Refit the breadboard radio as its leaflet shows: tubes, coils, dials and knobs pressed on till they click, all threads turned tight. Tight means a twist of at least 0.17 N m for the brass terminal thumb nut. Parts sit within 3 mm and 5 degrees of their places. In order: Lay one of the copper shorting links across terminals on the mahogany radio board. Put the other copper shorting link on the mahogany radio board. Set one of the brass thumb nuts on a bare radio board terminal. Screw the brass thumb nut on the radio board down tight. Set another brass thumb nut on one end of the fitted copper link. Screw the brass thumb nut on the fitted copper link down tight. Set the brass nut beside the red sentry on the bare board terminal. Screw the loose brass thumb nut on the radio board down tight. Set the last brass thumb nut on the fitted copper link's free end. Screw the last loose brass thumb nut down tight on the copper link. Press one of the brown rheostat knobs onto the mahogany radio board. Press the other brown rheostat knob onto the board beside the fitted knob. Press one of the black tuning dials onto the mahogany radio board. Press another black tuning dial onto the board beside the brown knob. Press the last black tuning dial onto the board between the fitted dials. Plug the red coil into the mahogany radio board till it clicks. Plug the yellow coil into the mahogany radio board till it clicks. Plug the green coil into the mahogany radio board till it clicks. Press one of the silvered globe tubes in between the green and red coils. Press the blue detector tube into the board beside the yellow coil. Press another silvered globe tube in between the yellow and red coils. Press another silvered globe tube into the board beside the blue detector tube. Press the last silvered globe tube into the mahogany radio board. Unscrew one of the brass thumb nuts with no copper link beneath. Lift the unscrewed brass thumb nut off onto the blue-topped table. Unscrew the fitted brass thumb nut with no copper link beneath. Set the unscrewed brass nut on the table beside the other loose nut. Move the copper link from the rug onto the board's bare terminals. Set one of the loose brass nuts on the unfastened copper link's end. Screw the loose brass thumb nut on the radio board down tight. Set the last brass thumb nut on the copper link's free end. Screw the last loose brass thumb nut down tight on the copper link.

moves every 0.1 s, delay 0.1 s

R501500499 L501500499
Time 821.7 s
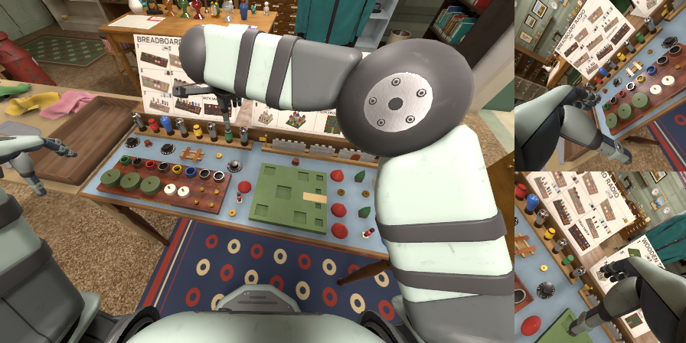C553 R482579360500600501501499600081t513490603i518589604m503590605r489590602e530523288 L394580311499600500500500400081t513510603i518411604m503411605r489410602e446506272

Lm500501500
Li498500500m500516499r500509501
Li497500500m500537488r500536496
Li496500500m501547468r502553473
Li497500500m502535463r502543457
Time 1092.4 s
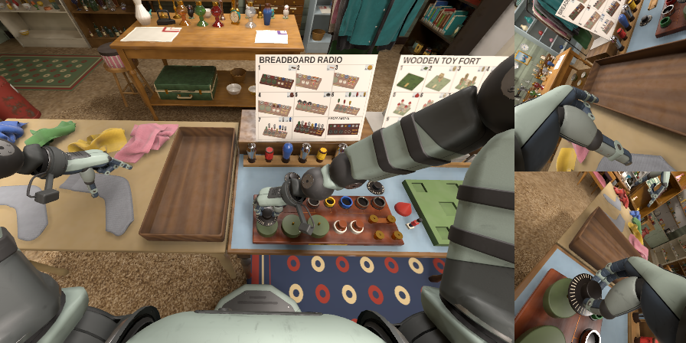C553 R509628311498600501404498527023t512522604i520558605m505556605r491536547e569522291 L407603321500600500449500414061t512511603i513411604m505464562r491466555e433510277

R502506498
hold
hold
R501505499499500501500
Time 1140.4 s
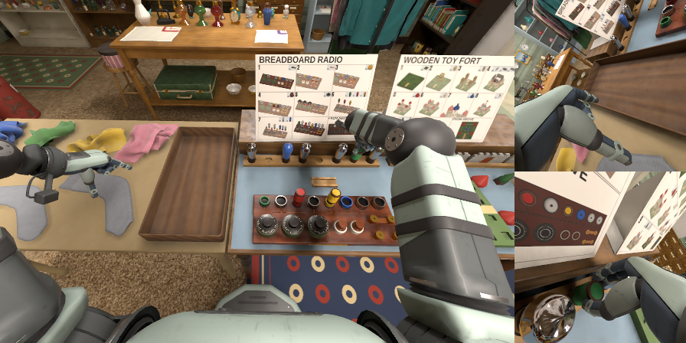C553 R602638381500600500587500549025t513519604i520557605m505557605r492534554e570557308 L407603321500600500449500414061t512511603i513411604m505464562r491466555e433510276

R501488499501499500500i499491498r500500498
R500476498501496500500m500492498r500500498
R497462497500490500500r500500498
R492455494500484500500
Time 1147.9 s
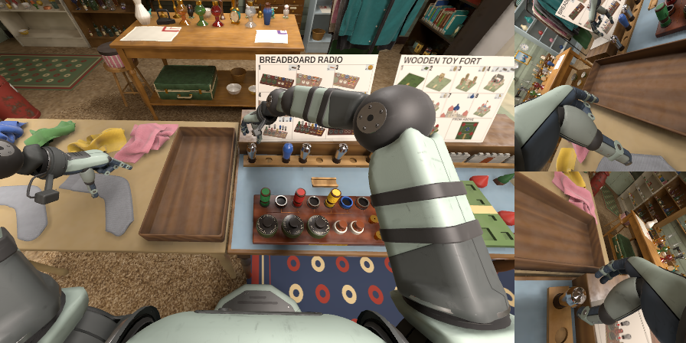C553 R497618380500600500430500572051t513507604i520571606m506571605r492534555e548544305 L407603321500600500449500414061t512511603i513411604m505464562r491466555e434510276

hold
R502500499
hold
hold
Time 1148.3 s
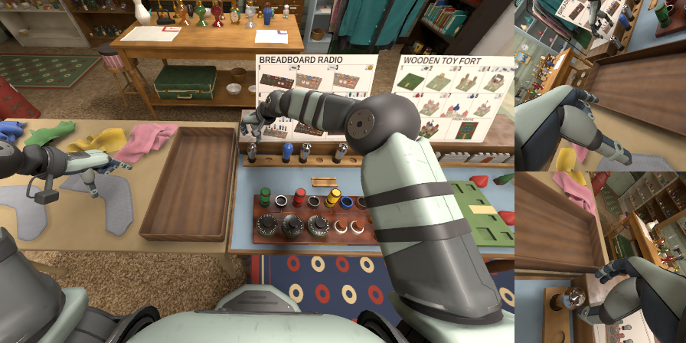C553 R497619381500600501430499572051t513507604i520571606m506571605r492534555e548545305 L407603321500600500449500414061t512511603i513411604m505464562r491466555e434510276

hold
hold
R502500498
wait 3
R501507499500499501500
R502514499
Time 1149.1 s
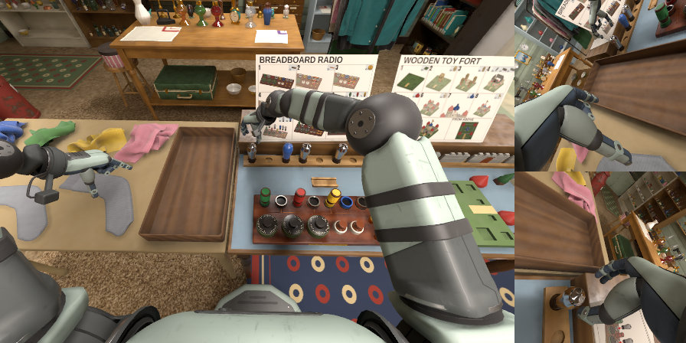C553 R497619381499600501430499572051t513507604i520571606m506571605r492534555e548544305 L407603321500600500449500414061t512511603i513411604m505464562r491466555e434510276

R502519499
R501521499
R501522498
R501521498
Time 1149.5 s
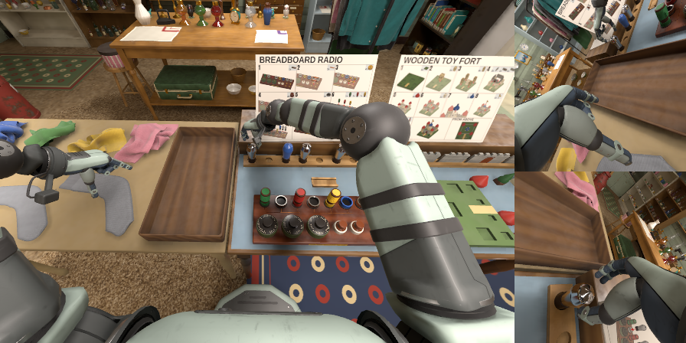C553 R497628381499600500430499571051t513507604i520571606m506571605r492534555e548549307 L407603321500600500449500414061t512511603i513411604m505464562r491466555e434510276

R502516498
R502510499
R502505498
R501502498
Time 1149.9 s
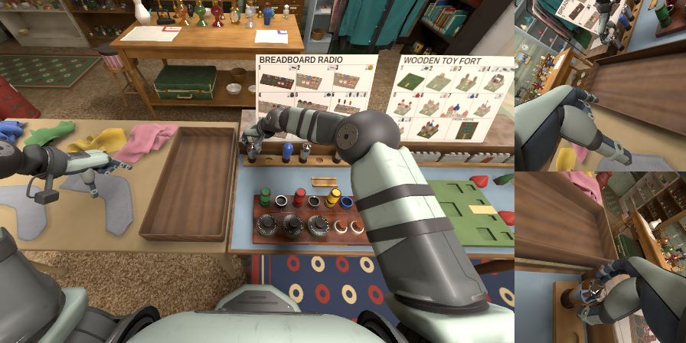C553 R497633381499600501430499571051t513507604i520571606m506571605r492534555e547553308 L407603321500600500449500414061t512511603i513411604m505464562r491466555e434510276

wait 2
R501500499500501500500t500505500i500497500m500496500
Rt500508500i500494500m500493500
R501500499500501500500t500511500i500491500m500490500
Rt500512500i500489500m500489500
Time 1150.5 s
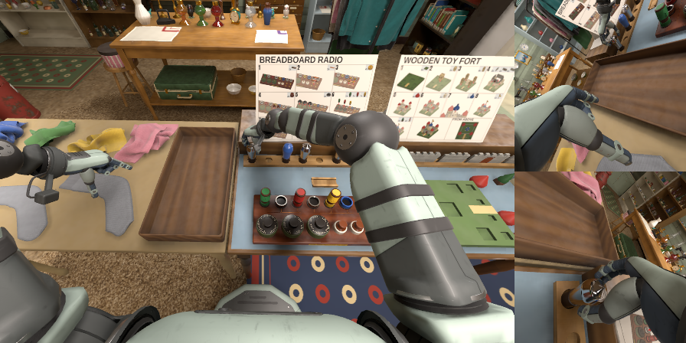C553 R497634381499600500431499572044t513511604i520569606m506568605r492534555e547554308 L407603321500600500449500414061t512511603i513411604m505464562r491466555e434510276

Rt500510500i500489500m500489500
Rt500501499i499499499m500499499
R502501498t501509498i499497499m499497498r500500499
Rt501517496i499495498m499495497r500500497
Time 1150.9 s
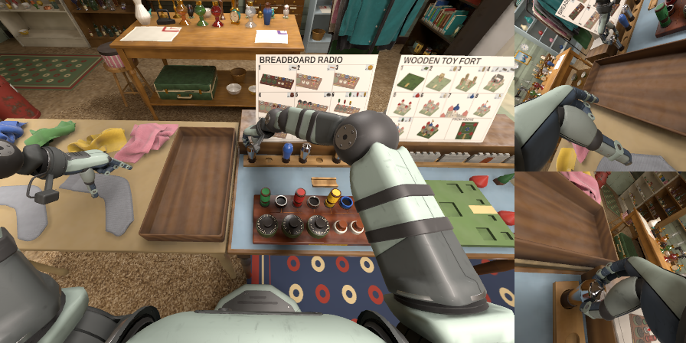C553 R497633382499600501431499572034t513515605i521561606m506561606r492534555e547554308 L407603321500600500449500414061t512511603i513411604m505464562r491466555e434510276

Rt501518496i499493498m500493497
R501498498t501518496i499491498m500491497
R501490498r500500498
R502480497m500491498r500500498
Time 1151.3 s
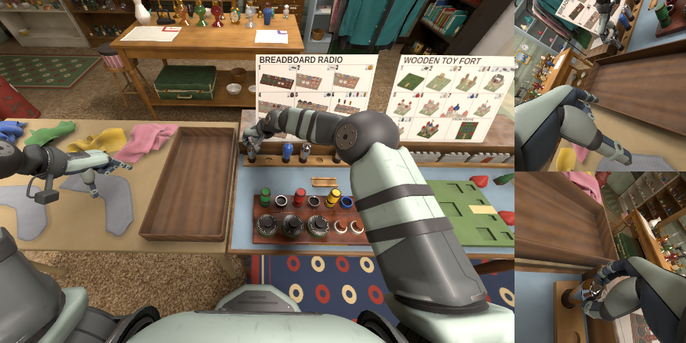C553 R497633381499600500431499572032t513517604i520562605m505562605r492534552e547553308 L407603321500600500449500414061t512511603i513411604m505464562r491466555e434510276

R506472490500501500500r500500498
R511468480500503500500
R517472469500505500500r500500498e514459484
R521478460500506500500e518459480
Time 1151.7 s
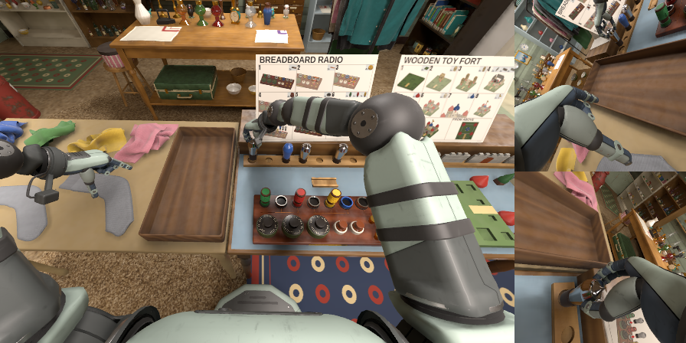C553 R499623377499600500432499574032t513517604i520562605m505561605r492534550e550542304 L408603320500600500449500414061t512511603i513411604m505464562r491466555e434510276

R524485456500506500500
R524490455500506500500r500501498
R525494454500506500500
R525497453499506500500
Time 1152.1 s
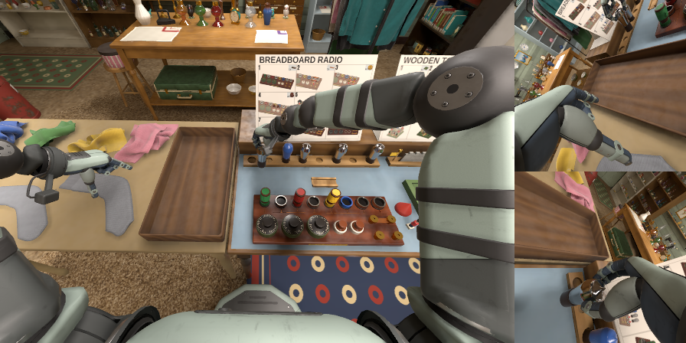C553 R507615360498600501439498579032t513517604i520562605m505561605r492534548e560526295 L407603321500600500449500414061t512511603i513411604m505464562r491466555e434510276

R525499453499506500500
R524502455500506499500r500501500
R522507459500506499500
R518511466499505500500
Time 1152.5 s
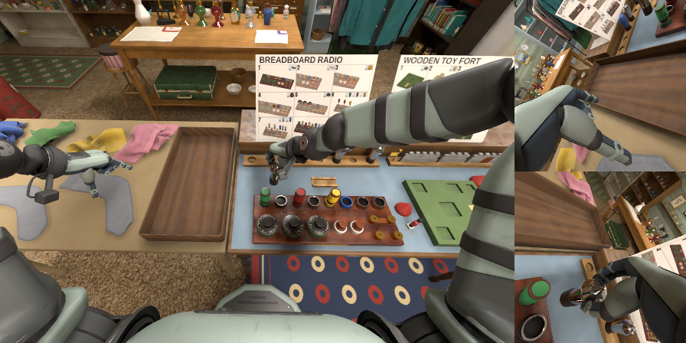C553 R517615341498600502446498584032t513517604i520562605m505561605r492535547e568516285 L407603321500600500449500414061t512511603i513411604m505464562r491466555e433510276

R512515478499503500500
R507517489
R503513496
hold
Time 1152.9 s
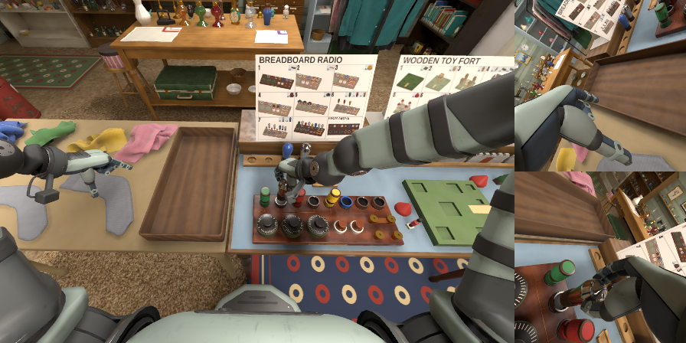C553 R522620331499600501451499587032t513517604i520562605m505561605r492536547e570516285 L407603321500600500449500414061t512511603i513411604m505464562r491466555e433510277

hold
hold
R502504500499501499500
R502509500
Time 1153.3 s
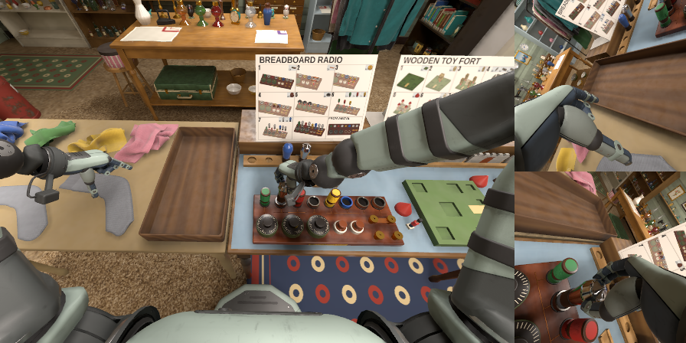C553 R522621331499600501451499587032t513517604i520562605m505561605r492536547e570516285 L407603321500600500449500414061t512511603i513411604m505464562r491466555e433510276

R501510500
R501508500
R501507499
R502507499
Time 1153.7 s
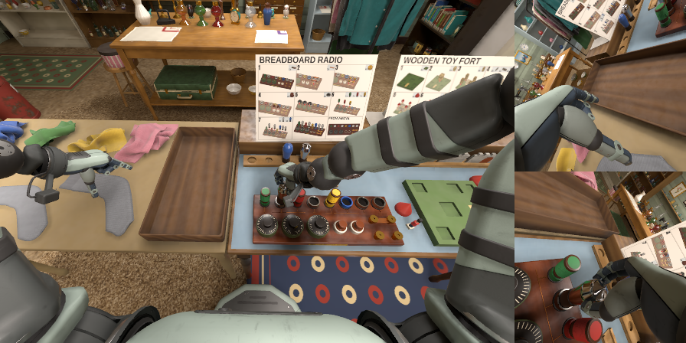C553 R522625331500600500451500587032t513517604i520562605m505561605r492536547e568518287 L407603321500600500449500414061t512511603i513411604m505464562r491466555e433510276

R502507499
R502506499
hold
hold
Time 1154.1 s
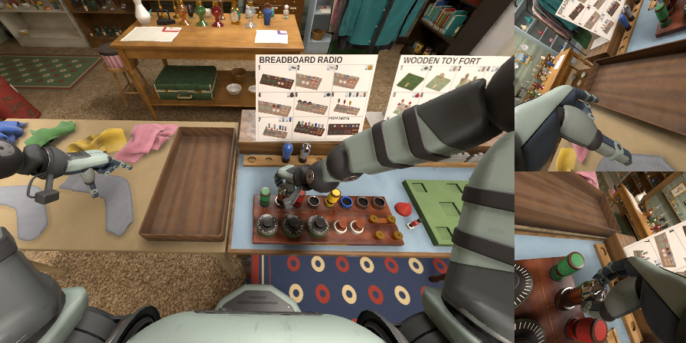C553 R522627331500600500451500587032t513517604i520562605m505561605r492536547e568520289 L407603321500600500449500414061t512511603i513411604m505464562r491466555e433510276

Rt502522494i499489498m500489497
Rt504535487i498482496m499483494
Rt505542480i497478493m499479491
R501502499
R502505499t505542479i497477492m499478490
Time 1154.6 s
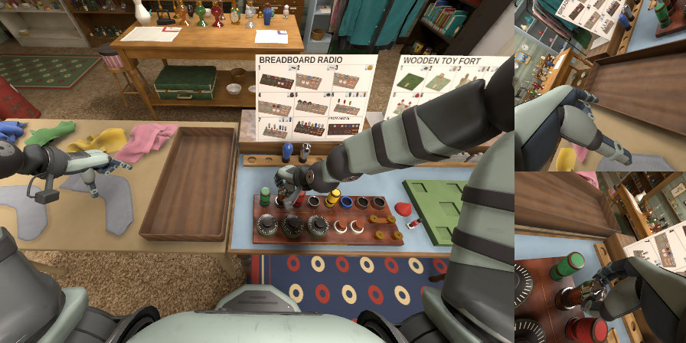C553 R522627331500600500451500587031t513518604i520561605m505561605r492536547e568520289 L407603321500600500449500414061t512511603i513411604m505464562r491466555e433510277

R503508498
R503511497
R504513497
R504513498
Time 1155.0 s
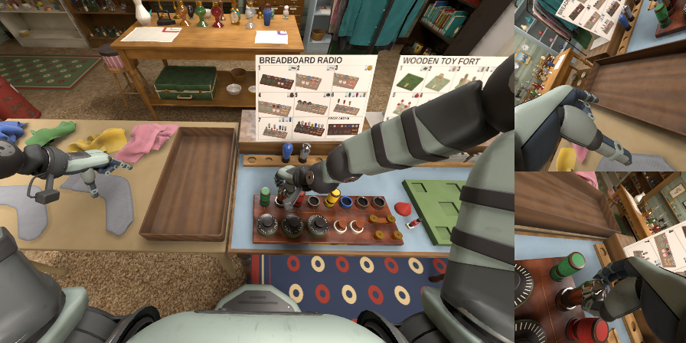C553 R522628331499600500451499587030t513518604i519561605m503560605r492536547e568521291 L407603321500600500449500414061t512511603i513411604m505464562r491466555e433510277

hold
hold
R504505499t505539483i498479494m501481493
R503499500t504536485i498480494m501482493
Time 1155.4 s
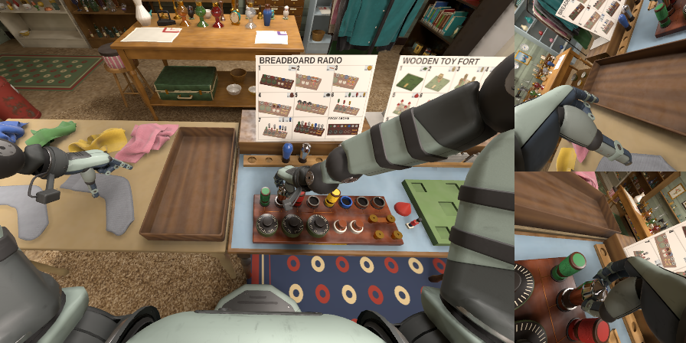C553 R522628332499600501451499587030t513518604i519561605m503560604r492536547e568521291 L407603321500600500449500414061t512511603i513411604m505464562r491466555e433510278

R503497501t503534487i499481495m501483494
R503495500t503533488i499482495m501484494
Rt503532489i498483496
R502496500t502530489m500484494
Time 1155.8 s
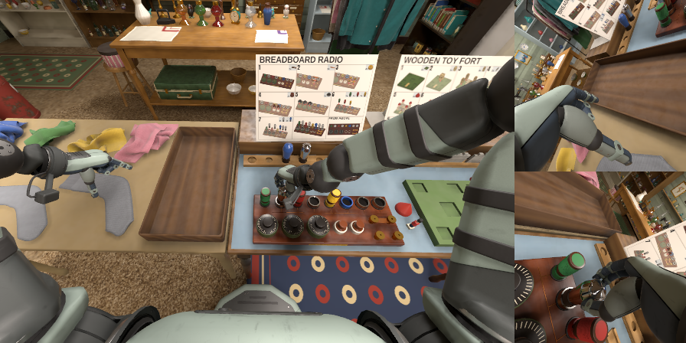C553 R522627330500600499451501587030t514518604i520561606m505560605r492536547e568520289 L407603321500600500449500414061t512511603i513411604m505464562r491466555e434510276

hold
Rt501529489i498483495m500485494
Rt501522494i499487497m500488496
R502497500t500508499i500496499m500496499
R502498500t500499500i499500500m499500500
Ri499501500m500501500
R501498500i499501500m500501500
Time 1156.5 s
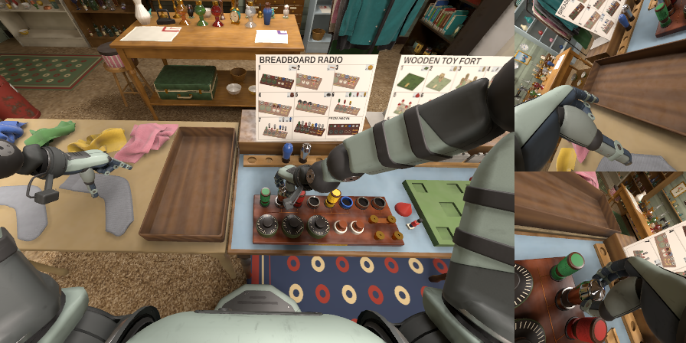C553 R522627331500600500451500587032t514516605i521562606m504561606r492536547e568519289 L407603321500600500449500414061t512511603i513411604m505464562r491466555e434510276

R501489500t500499500i500501500m500501500
R502479501500499500500t500497500i500503500m500503500
R504476511500496500500t500493500i500506500m500507500r500499502
R506480524500492500500t499492500i500508500m501509500r500499504
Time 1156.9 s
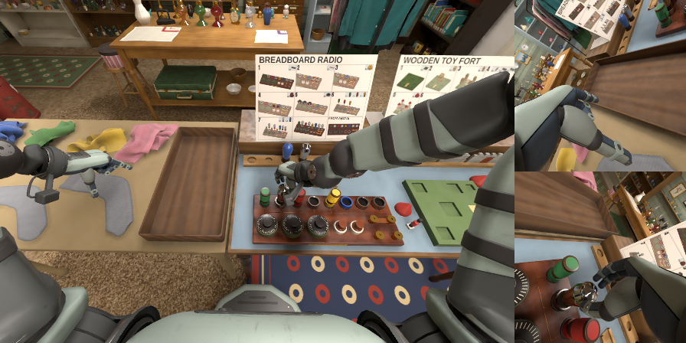C553 R522622331500600500451500587035t514515605i520564606m504563606r492536547e569516285 L407603321500600500449500414061t512511603i513411604m505464562r491466555e433510276

R509487539500488500500t499493500i500507500m501508500r500499504
R510494548500486501500t499497500i500503500m501504500r500499505
R511499551501485501500m500501500r500499504
R511500551501484501500r500499503
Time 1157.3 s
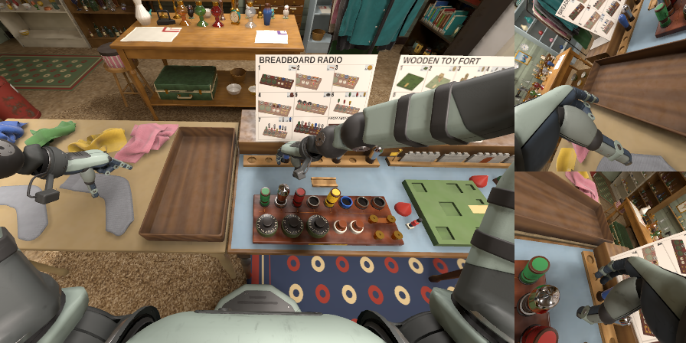C553 R525615346500600500438500579052t513507605i520572606m505572606r492534552e574519287 L407603321500600500449500414061t512511603i513411604m505464562r491466555e433510277

R511500550501485500500r500500502
R510500550501485500500
R509502546501486501500
R508504540500488501500
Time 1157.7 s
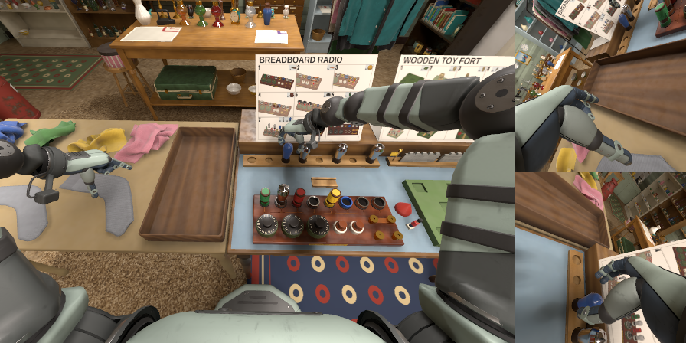C553 R529615368500600501422499563052t513507605i520572606m505572606r492534555e574532297 L407603321500600500449500414061t512511603i513411604m505464562r491466555e433510276

R507508527501492501500
R504511514501496500500
R503508505
hold
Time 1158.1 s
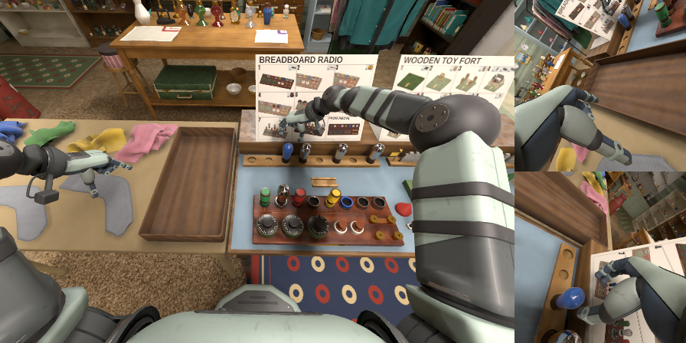C553 R532619381499600501414499552052t513507605i520572606m505572606r492534555e571546305 L407603321500600500449500414061t512511603i513411604m505464562r491466555e433510276

hold
R501501499
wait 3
R500500499
hold
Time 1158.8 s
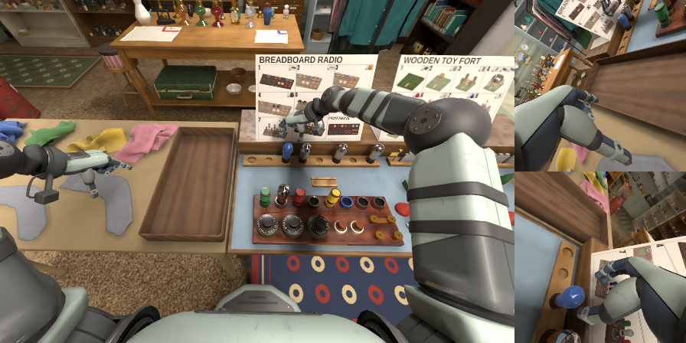C553 R532619381499600501415499552052t513507605i520572606m505572606r492534555e571546305 L407603321500600500449500414061t512511603i513411604m505464562r491466555e433510276

R501501499
hold
hold
R501507499500499501500
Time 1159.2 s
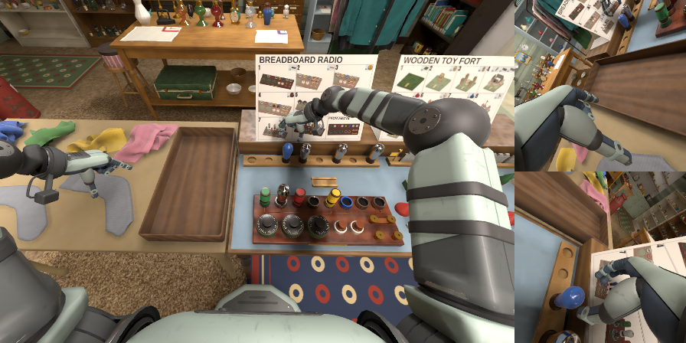C553 R532619381499600501415499552052t513507605i520572606m505572606r492534555e571546305 L407603321500600500449500414061t512511603i513411604m505464562r491466555e433510276

R501514499
R501520499
R501522499
R501522499
